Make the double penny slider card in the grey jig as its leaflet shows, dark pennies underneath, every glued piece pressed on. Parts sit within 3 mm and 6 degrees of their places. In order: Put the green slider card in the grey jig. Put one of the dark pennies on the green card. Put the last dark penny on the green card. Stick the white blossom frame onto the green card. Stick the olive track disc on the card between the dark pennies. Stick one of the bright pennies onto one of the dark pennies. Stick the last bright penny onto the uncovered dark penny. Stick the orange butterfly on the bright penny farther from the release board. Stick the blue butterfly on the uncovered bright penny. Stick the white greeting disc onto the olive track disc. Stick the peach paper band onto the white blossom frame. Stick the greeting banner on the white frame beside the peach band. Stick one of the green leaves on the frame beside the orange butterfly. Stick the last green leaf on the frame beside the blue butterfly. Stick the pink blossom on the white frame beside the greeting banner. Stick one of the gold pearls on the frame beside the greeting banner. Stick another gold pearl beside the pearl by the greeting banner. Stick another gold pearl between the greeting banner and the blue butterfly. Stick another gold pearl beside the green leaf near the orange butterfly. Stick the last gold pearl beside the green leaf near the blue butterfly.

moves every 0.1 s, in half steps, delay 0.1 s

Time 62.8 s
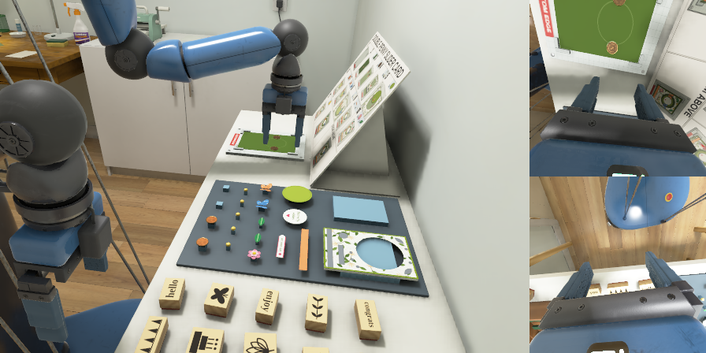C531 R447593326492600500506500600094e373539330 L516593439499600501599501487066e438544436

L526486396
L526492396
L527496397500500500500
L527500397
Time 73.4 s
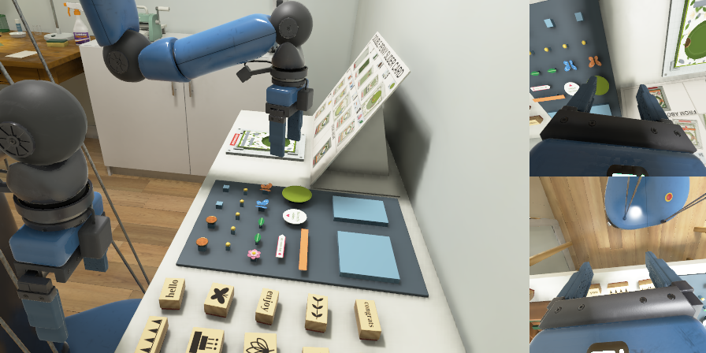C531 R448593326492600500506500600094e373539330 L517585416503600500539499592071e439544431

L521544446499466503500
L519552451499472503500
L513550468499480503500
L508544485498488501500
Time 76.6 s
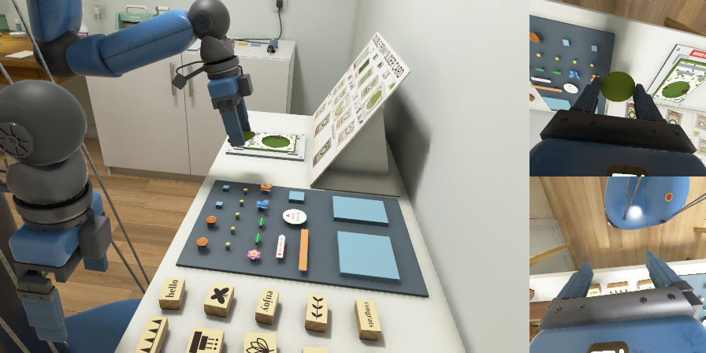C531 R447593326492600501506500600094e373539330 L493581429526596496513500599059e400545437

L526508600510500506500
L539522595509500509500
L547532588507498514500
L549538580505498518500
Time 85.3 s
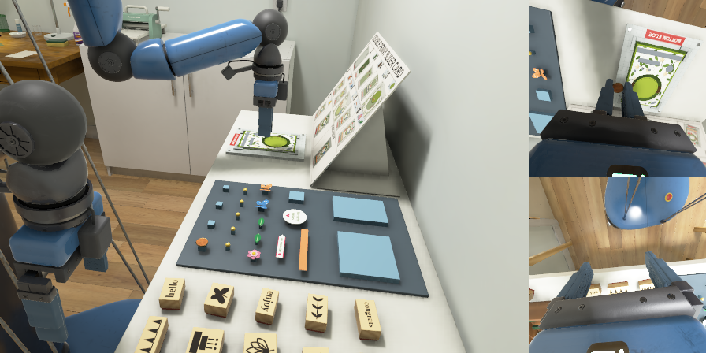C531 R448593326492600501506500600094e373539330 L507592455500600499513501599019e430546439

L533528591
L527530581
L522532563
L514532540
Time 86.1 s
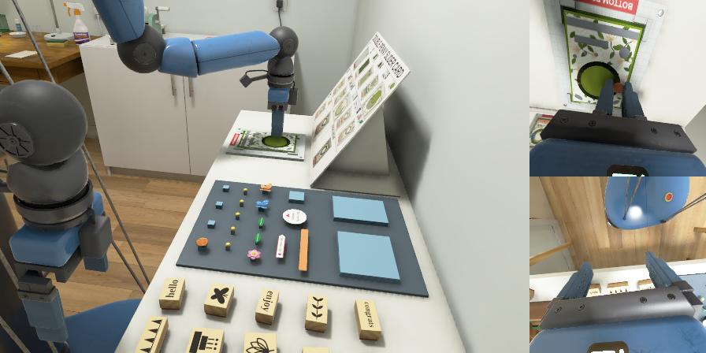C531 R448593326492600500506500600094e373539330 L513602476500600500513500599019e439543445

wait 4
L502502499
L502504499
L500506500
L498506501
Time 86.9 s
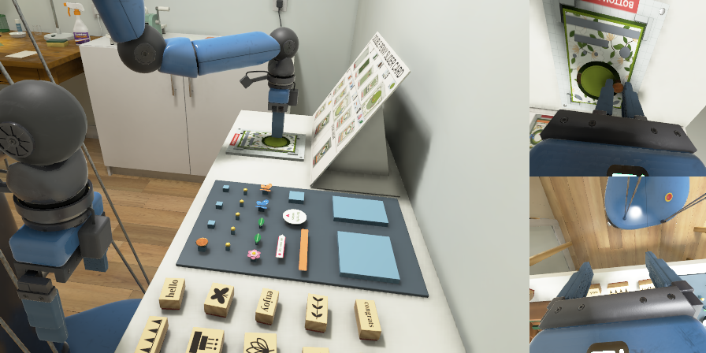C531 R448593326492600500506500600094e373539330 L514603475500600500513500599019e440543445

hold
L500500500
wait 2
L500500500500500500510
L500500500500500500506
hold
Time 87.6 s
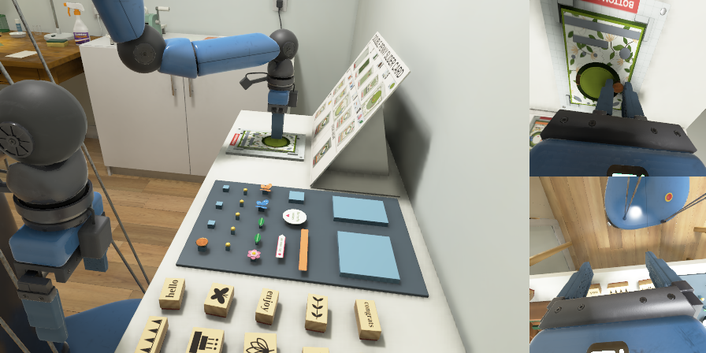C531 R448593326492600500506500600094e373539330 L513604475500600500513500599019e439543445

hold
hold
hold
L500498500
L500492500
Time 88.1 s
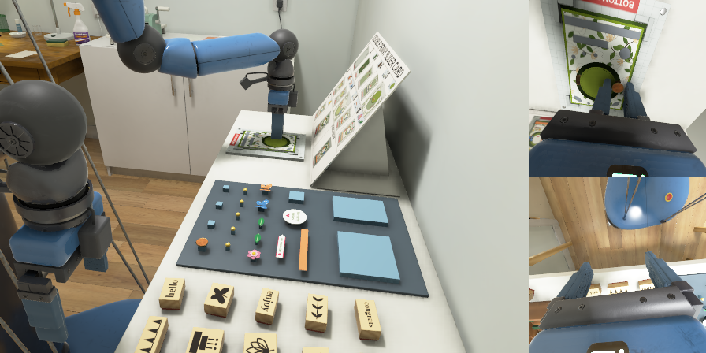C531 R448593326492600500506500600094e373539330 L514604475500600500513500599025e439543445

L502490508
L504494525
L503500528
L501506515
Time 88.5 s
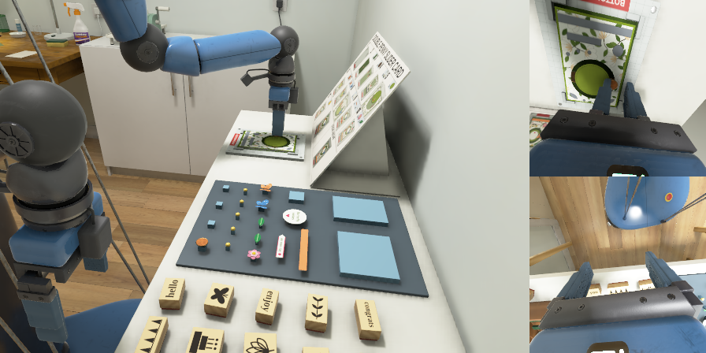C531 R448593326492600501506500600094e373539330 L514602479500600500513500599025e441543447

L500508504
hold
hold
L498480488500500500506
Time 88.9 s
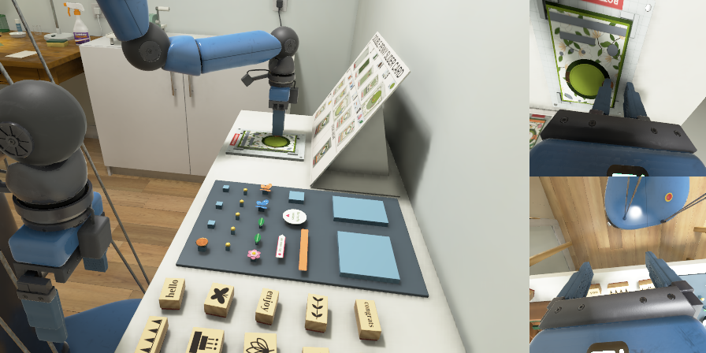C531 R447593326492600501506500600094e373539330 L514603480500600500513500599025e441542447

L494458472
L488454443
L482460419
L479470405
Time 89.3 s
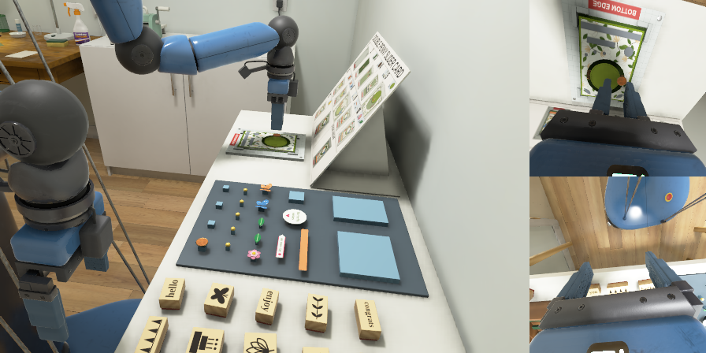C531 R448593326492600500506500600094e373539330 L512594468500600500513500599031e436544443

L477480397
L477486397
L475490398
L471492398
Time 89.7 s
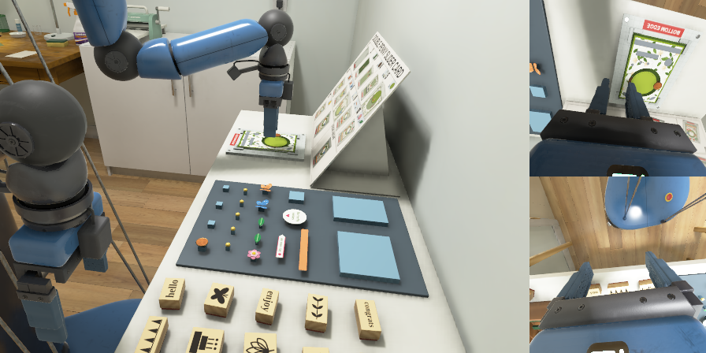C531 R448593326492600500506500600094e373539330 L507590446500600501513499599031e428546437

L468494397
L468498397
L466502398
L465502399
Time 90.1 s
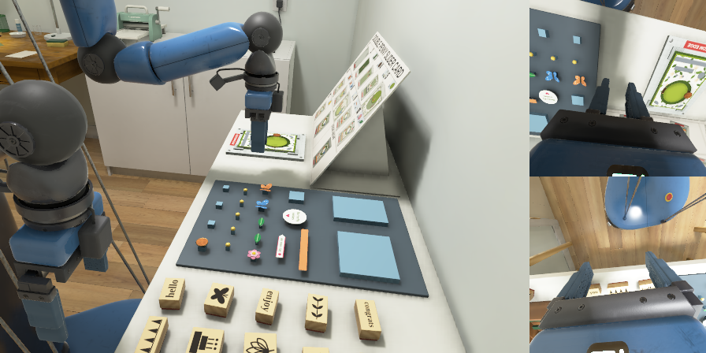C531 R447593326492600500506500600094e373539330 L500590423500600501513499599031e422547435

L465506399
L465508399
L465508399
L466508398
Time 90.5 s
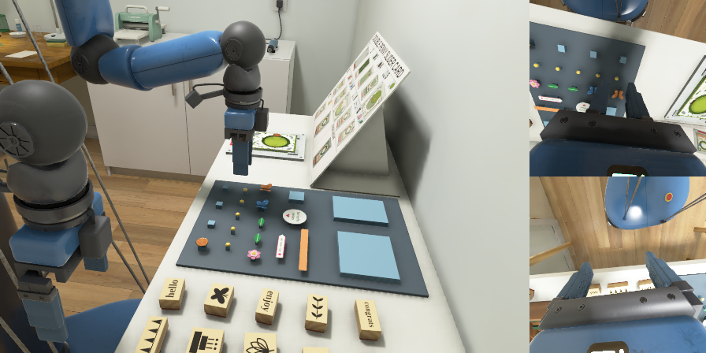C531 R448593326492600500506500600094e373539330 L492591401500600501513499599031e421547434

L466510398
L466512398
L467514400
L469516408
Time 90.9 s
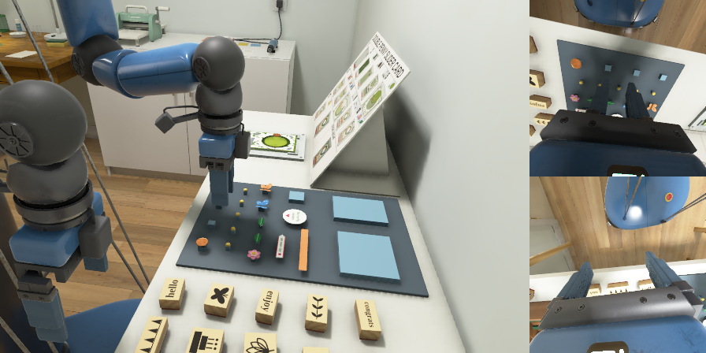C531 R448593326492600500506500600094e373539330 L485594379501600501513499599031e424546429

L470520418
L478524437
L487526459
L494524480
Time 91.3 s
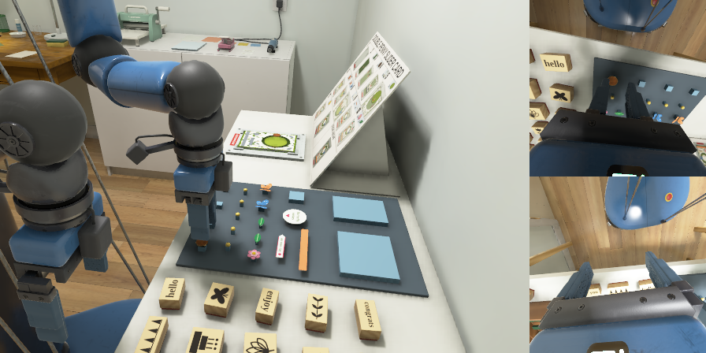C531 R448593326492600500506500600094e373539330 L480599365500600501513499599031e427545424

L497520495
L500514500
L500508500
hold
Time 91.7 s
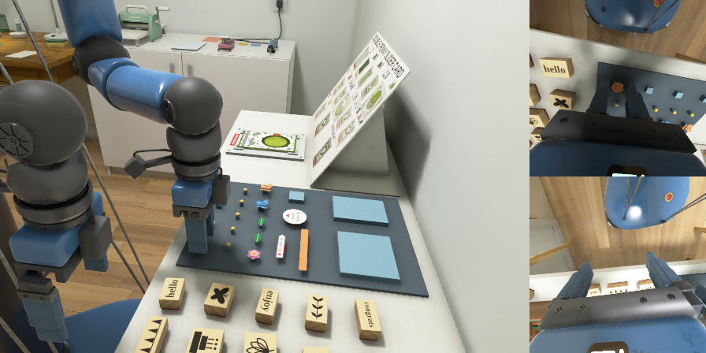C531 R448593326492600500506500600094e373539330 L480602364500600500513500599031e427545424

hold
L500500500
hold
L500500500500500500482
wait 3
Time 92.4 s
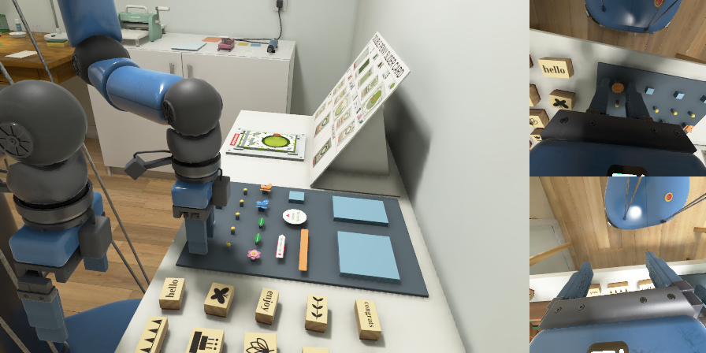C531 R448593326492600500506500600094e373539330 L480602364500600500513500599029e427545424

hold
hold
hold
L500500500500500500493
L500500500500500500504
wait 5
L505478513
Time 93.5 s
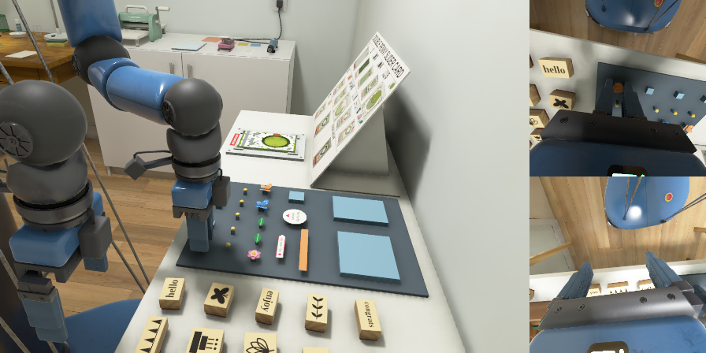C531 R448593326492600500506500600094e373539330 L480602364500600500513500599019e427545424

L509458529501500502500
L515456553
L522464576504500503500
L527474590504500503500
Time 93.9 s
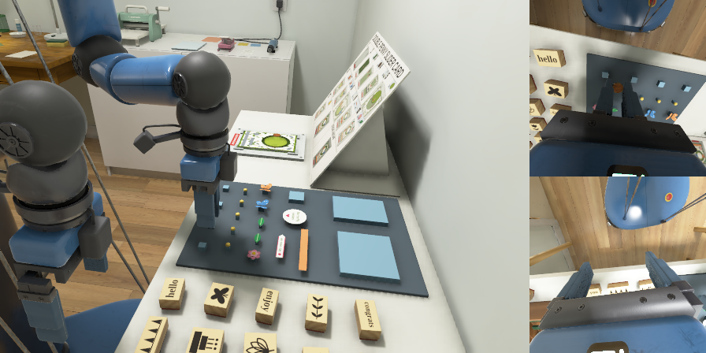C531 R448593326492600501506500600094e373539330 L483593375499600500513500599019e425546428

L530484595502500504500
L531488597502500504500
L531490597
L531492597503500501500
